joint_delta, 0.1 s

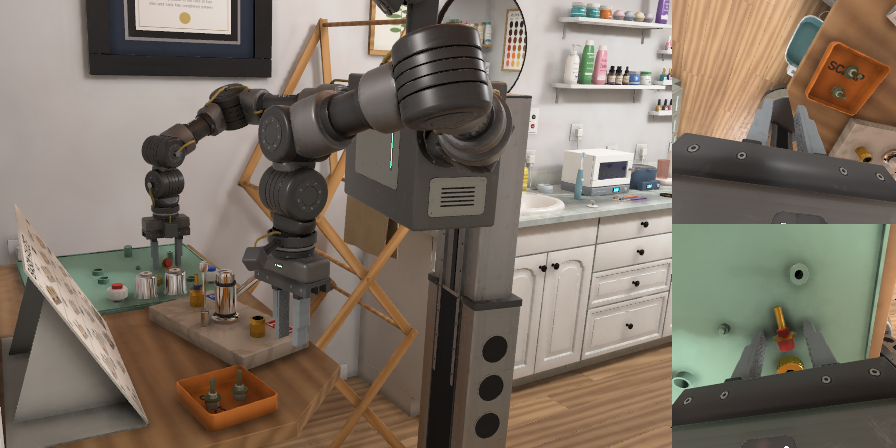R joints 89 54 -115 89 -64 0 23, 501 -457 23, 0 0 -100, -98 -20 0, 47. L joints 118 53 -128 128 -68 4 6, 409 359 161, 0 0 -100, 43 -90 0, 28. Torso joints 785. Base. Camera 663 1221 550, -34 -91 -24, -94 34 3

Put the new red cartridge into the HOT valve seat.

R500500500500500500500473 L500500500500500500500501 B500500500
